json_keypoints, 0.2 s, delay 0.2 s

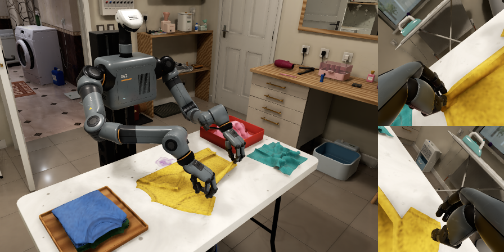R 757 -146 72, 3 2 -100, 91 41 3, 26, tips 17 26 123, 25 68 125, 6 68 124, -13 40 67. L 672 147 48, 12 0 -99, -99 0 -12, 0, tips 18 -43 121, 25 -58 123, 6 -56 123, -14 -43 56. Base. Camera 1312 -777 735, -64 63 -43, 69 72 4
{"right": {"points": [753.2, -148.0, 191.7, 735.8, -155.1, 71.0, 777.3, -136.5, 72.5], "thumb": [16.6, 26.1, 123.5], "index": [25.4, 68.2, 124.5], "middle": [5.6, 68.1, 124.2], "ring": [-13.1, 40.3, 66.6]}, "left": {"points": [657.4, 147.1, 167.3, 661.8, 147.5, 46.9, 681.7, 147.4, 49.3], "thumb": [17.8, -43.3, 120.6], "index": [24.6, -58.4, 123.4], "middle": [5.6, -55.7, 122.9], "ring": [-13.5, -42.7, 56.5]}, "base": [0.0, 0.0, 0.000]}

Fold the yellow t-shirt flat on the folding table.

{"right": {"points": [770.9, -144.0, 173.0, 744.6, -156.6, 53.1, 796.3, -131.0, 52.9], "thumb": [16.6, 19.6, 123.4], "index": [25.9, 74.3, 124.6], "middle": [5.6, 74.2, 124.2], "ring": [-13.3, 40.0, 66.4]}, "left": {"thumb": [18.8, -49.5, 118.3], "index": [24.6, -53.6, 121.7], "middle": [5.6, -52.9, 121.7], "ring": [-13.4, -42.4, 56.7]}}
